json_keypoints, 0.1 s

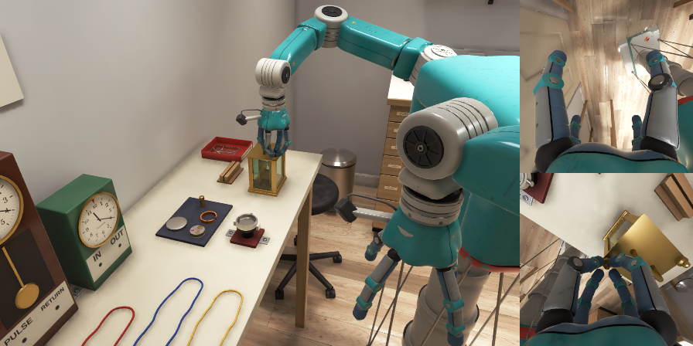R 455 -226 146, 0 0 -100, -45 -89 0, 15, tips 0 -14 123, 14 0 123, 0 14 123, -14 0 123. L 299 340 234, 0 0 -100, 40 -91 0, 126, tips 0 73 123, 73 0 123, 0 -73 123, -73 0 123. Base. Camera 473 663 604, 2 -86 -51, -100 -1 -3
{"right": {"points": [454.3, -226.8, 266.5, 462.5, -210.9, 146.6, 447.0, -242.0, 146.4], "thumb": [0.0, -14.1, 123.2], "index": [14.0, 0.0, 122.7], "middle": [0.0, 14.1, 123.2], "ring": [-14.1, 0.0, 123.0]}, "left": {"points": [299.6, 340.4, 354.2, 328.8, 273.5, 234.1, 269.7, 407.2, 234.2], "thumb": [0.0, 72.7, 123.1], "index": [72.8, 0.0, 123.1], "middle": [0.0, -72.8, 123.1], "ring": [-72.8, 0.0, 123.1]}, "base": [0.0, 0.0, 0.000]}

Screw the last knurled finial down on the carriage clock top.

{"right": {"points": [454.4, -227.4, 266.6, 453.6, -209.6, 146.7, 455.5, -244.3, 146.6], "thumb": [0.0, -13.4, 123.0], "index": [14.2, 0.0, 122.6], "middle": [0.0, 14.2, 123.3], "ring": [-14.0, 0.0, 123.0]}, "left": {"points": [299.5, 340.8, 354.2, 328.7, 273.8, 234.2, 269.6, 407.5, 234.3]}}
